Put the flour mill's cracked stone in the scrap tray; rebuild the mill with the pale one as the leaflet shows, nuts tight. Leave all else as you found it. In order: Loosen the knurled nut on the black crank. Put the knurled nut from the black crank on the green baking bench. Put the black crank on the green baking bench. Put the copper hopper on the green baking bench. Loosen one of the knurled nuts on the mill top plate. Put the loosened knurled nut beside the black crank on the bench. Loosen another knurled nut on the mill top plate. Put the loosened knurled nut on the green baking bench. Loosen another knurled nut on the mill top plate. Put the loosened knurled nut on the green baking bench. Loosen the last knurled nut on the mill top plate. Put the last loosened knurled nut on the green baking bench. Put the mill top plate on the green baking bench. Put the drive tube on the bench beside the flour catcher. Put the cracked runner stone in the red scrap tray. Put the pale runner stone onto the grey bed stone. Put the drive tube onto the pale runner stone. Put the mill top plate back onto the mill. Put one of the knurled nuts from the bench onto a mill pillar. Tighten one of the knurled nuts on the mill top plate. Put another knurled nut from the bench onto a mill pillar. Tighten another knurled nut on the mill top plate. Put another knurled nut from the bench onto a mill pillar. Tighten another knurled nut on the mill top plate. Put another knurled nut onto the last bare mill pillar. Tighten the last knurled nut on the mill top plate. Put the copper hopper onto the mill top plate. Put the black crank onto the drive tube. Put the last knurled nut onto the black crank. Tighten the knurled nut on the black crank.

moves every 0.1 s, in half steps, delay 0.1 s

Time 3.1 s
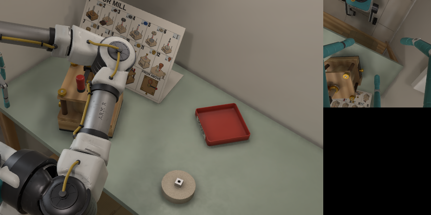C548 R397746478500600500426500568114t500438700i556532700m444532700e484699467

R526468519500544500500t500511500i490495500m510495500e532416461
R530470523502546501500t500512500i490494500m510494500e534424461
R534474525502548501500t500512500i490494500m510494500e533452470
R539476532500550500500t500512500i490494500m510494500e532472477
R542480531500554500500t500512500i489494500m511494500e530478480
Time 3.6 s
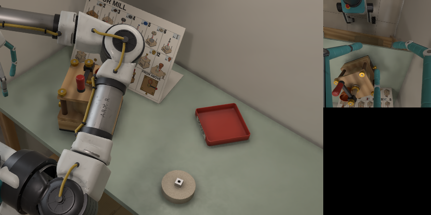C548 R403739483500600500452500588077t500457700i540523700m460523700e490683460

R543482532500556500500t500512500i489494500m511494500
R545484534500558500500t500506500i490494500m510494500
R548488536500558500500t500504500i495497500m505497500
R548490539500560500500t500503499i498498499m502498499
R550492537501562498500t500510498i490494497m510494497
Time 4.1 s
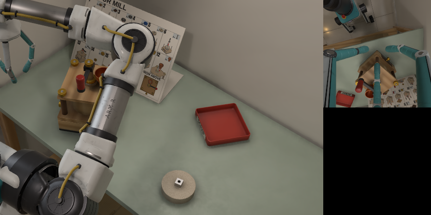C548 R413736490500600500492500600043t500472700i524514700m476514700e496679456

R551492538501562498500t500501500i499499500m501499500
R550494540500562500500i501501501m499501501
R552496541500562500500t500495501
R552498541500562500500e518486483
R550498540501564498500
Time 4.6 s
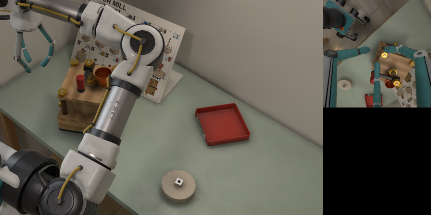C548 R425735499499600500538501592038t500474700i522513699m478513699e502677452

R551498538501564498500
R550500537501562498500
R548500539500560500500
R548500539500560500500
R547500538501558498500
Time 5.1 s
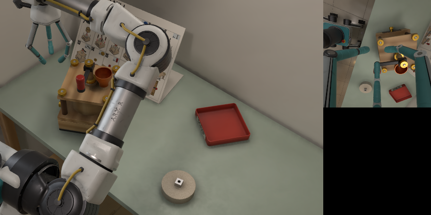C548 R436735508500600500576500565039t500474700i522513700m478513700e505674449

R546502535501556498500
R545504534501554498500
R542506534500554500500e504496495
R540506533500552500500
R537506530501548498500
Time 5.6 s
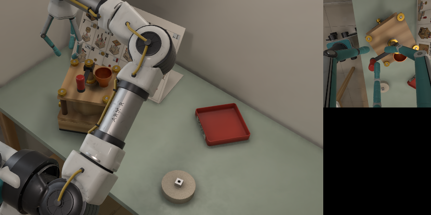C548 R447736516500600500596500527039t500474700i522513700m478513700e507673447

R534508528501546498500
R534510525501542498500
R528512523500540500500
R526514519500536500500
R520516517501532498500
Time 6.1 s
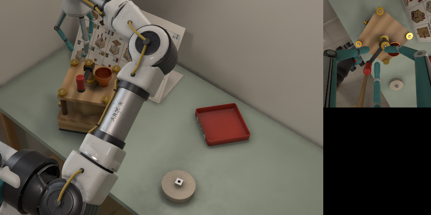C548 R455738522500600500600500493039t500474700i522513700m478513700e508673447

R515516514501528498500
R510516510501524498500
R506514505500520500500
R503512502500514500500
R500510500500510500500
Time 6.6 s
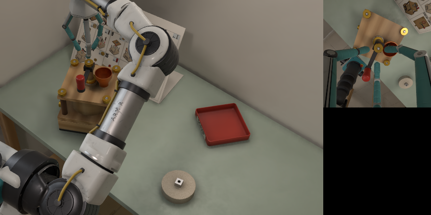C548 R459742525500600500596500472039t500474700i522513700m478513700e508674447

hold
hold
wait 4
R494496498
hold
hold
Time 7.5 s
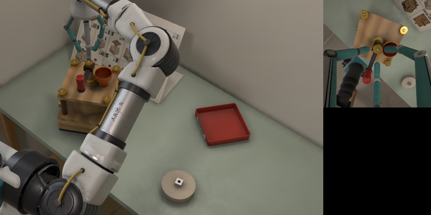C548 R459743525500600500595500468039t500474700i522513700m478513700e508675447

hold
R497500500500504500500
R501514498500516500500e501498498
R504532498500528500500
R505544496500532500500
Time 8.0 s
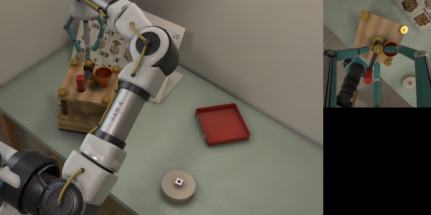C548 R459744525500600500594500465039t500474700i522513700m478513700e508674447

R501548498500526500500
R500542500500516500500
R498532499501508498500t500503500i497499500m503499500
R498518499t500505500i496497500m504497500
Rt500505500i496497500m504497500
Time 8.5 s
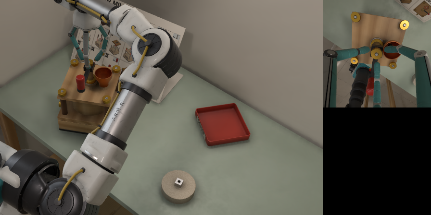C548 R460753525500600500587500450038t500474700i522513700m478513700e510676447

R496500499500500500500t500505500i496497500m504497500
Rt500505500i495498500m505498500
Rt500503499i497498499m503498499
Rt500506498i492496497m508496497
Rt500511496i486492494m514492494
R498498499500492500500t500513496i485491494m515491494
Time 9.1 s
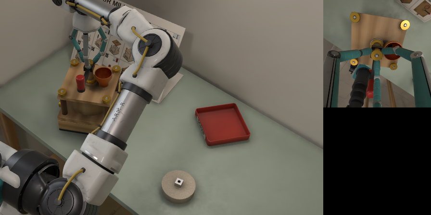C548 R460754525500600500586500450023t500481699i515509699m485509699e510676448

R498498499500450500500t500512496
R498498499500402500500e514532511
R498498499500368500500
R497496498500356500500e516540512
R497498498500352500500
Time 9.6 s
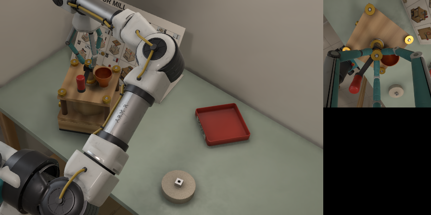C548 R460755525500600500600500504022t500482699i514509699m485508699e512680449

R497498498500350500500e512536511
R498496496500350500500
R498496496500350500500
R500498497500350500500
R500498497500350500500i486489494m515492494e507534510
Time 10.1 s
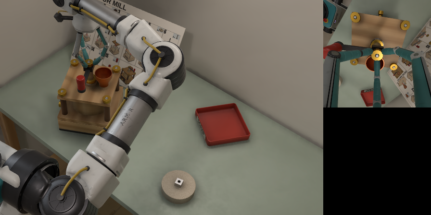C548 R460754525500600500540500592022t500482698i515509699m485508699e515689451

R500498497500352500500
R500496497501352498500
R498498499501350498500e502532511
R498496499501350498500
R498496499498350499500
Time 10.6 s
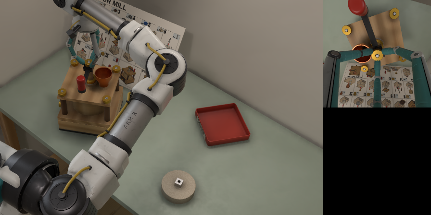C548 R460754525500600500435499576022t500483698i515509699m486509699e517696453

R500496497498350499500e498526509
R498498499500350500500e497516508
R500496497500350500500e498494499
R498496499501350498500
R498496499501350498500e498506503
